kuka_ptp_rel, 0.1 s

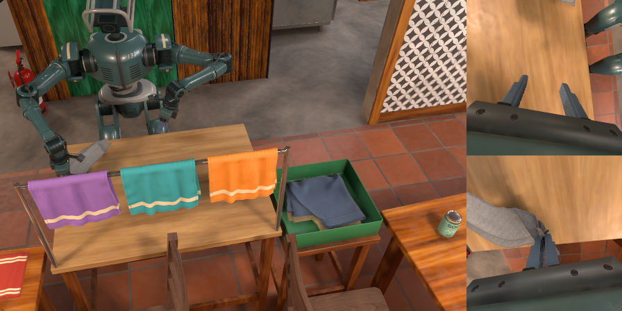R joints 95 33 -107 61 -75 88 -65, 562 -269 890, -15 1 -99, 99 1 -15, 5. L joints 99 53 -93 110 -70 74 -57, 423 146 979, -3 -38 -92, -93 35 -12, 59. Torso joints 351. Base. Camera 1953 112 2242, -70 17 -69, 22 98 1

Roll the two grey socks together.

R: PTP_REL {A1 0.61, A2 0.56, A3 0.28, A4 1.23, A5 0.12, A6 0.03, A7 0.90}
R: GRIP(0.0)
L: PTP_REL {A1 -0.35, A2 0.47, A3 0.03, A4 -0.46, A5 0.90, A6 -0.36, A7 2.60}
